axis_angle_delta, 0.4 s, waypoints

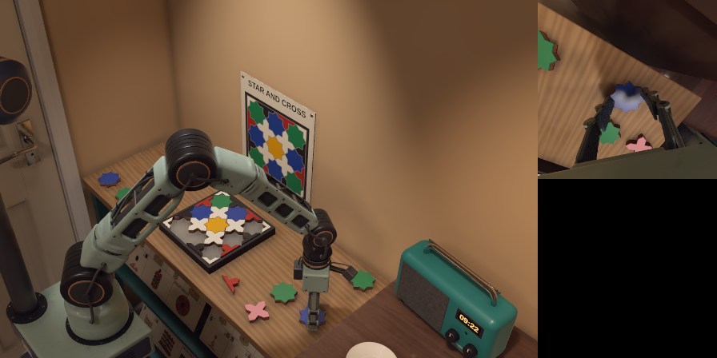R 459 -253 30, 1 0 -100, -72 -69 0, 65. Base. Camera -295 -927 1241, 52 58 -62, 75 -67 0

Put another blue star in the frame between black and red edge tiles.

position: 0.0 0.1 1.0; gripper: 5.4
